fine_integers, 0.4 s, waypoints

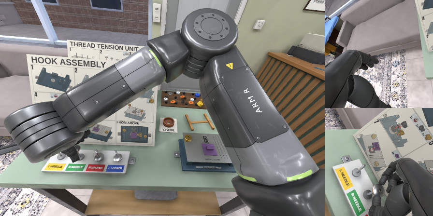R 440 71 59, 0 0 -100, 100 9 0, 12, tips 17 28 106, 17 66 108, 6 44 68, -10 41 60, -22 41 55. L 419 370 312, 0 0 -100, -100 0 0, 96, tips 15 12 123, 21 -106 124, 4 -106 125, -13 -107 122, -28 -104 102. Base. Head -29 32. Camera 153 -41 416, 65 -41 -64, -48 -87 8
44025,7054,5936,-21177,-23186,-23,1212,1736,2762,10635,1737,6584,10766,630,4363,6753,-952,4109,6013,-2170,4051,5472,41876,37029,31187,22212,-22185,-25,9600,1507,1198,12309,2109,-10566,12423,399,-10620,12530,-1253,-10688,12155,-2813,-10438,10221,0,0,0,-5051,5597

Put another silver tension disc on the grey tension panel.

44063,7004,3828,-21183,-23185,-29,902,1755,2909,10519,1758,6262,10643,628,4360,6717,-959,4106,6014,-2146,4052,5453,41875,37028,31189,22213,-22185,-15,9600,1507,1198,12309,2109,-10566,12423,399,-10620,12530,-1253,-10688,12155,-2813,-10438,10221,-4,-3,-1,-5040,5599
